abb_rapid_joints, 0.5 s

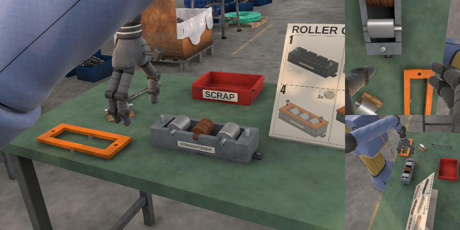R joints 129 30 -110 128 -69 27 -3, 566 -69 963, -1 1 -100, -98 -19 0, 108, tips 0 -66 177, 15 64 178, -15 64 178. Torso joints 514. Base. Camera 63 -713 1306, 63 65 -42, 69 -72 -8
MoveAbsJ [129.5,29.6,-110.1,127.9,-68.7,27.0,-3.3], vmax, fine, tool0;
g_MoveTo 107.9;
Set_thumb [0.0,-66.1,176.6];
Set_index [15.2,64.3,178.2];
Set_middle [-15.2,64.4,178.2];
Set_torso [514.0];
Set_base [0.0,0.0,0.0];

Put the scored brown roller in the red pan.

MoveAbsJ [130.2,37.3,-117.6,121.9,-72.0,25.4,-17.3], vmax, fine, tool0;
g_MoveTo 108.1;
Set_thumb [0.0,-66.2,176.6];
Set_index [15.2,64.6,178.1];
Set_middle [-15.2,64.7,178.1];
